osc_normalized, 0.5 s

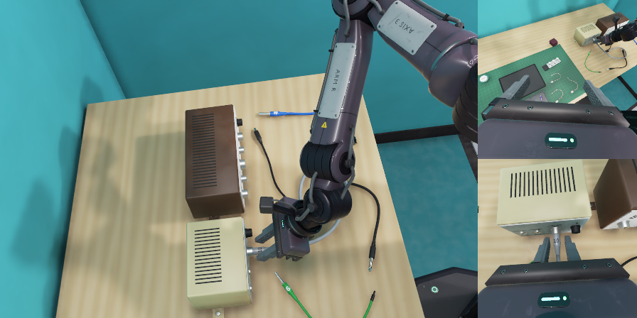R 336 -458 857, 46 -41 -79, -66 -75 0, 29. L 487 63 1146, 20 -71 -67, -96 -28 0, 110. Camera 580 -122 1787, -32 -47 -82, -71 70 -12

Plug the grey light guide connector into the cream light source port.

[-0.033, 0.031, 0.138, 0.000, 0.000, 0.000, 0.41, 0.000, 0.001, 0.000, 0.000, 0.000, 0.000, -1.00]
